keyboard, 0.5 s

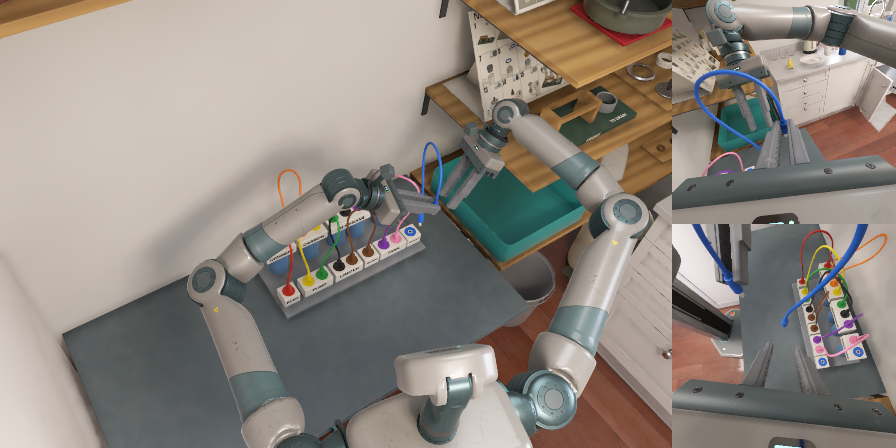R 326 1205 1052, -44 86 -27, -26 17 95, 40. L 262 1126 958, 84 48 26, 30 0 -96, 13. Base. Camera 1559, 3 78 62, 100 -3 0

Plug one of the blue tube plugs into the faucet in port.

R> a43 f12 s18 k1 e1 j2 L> x13
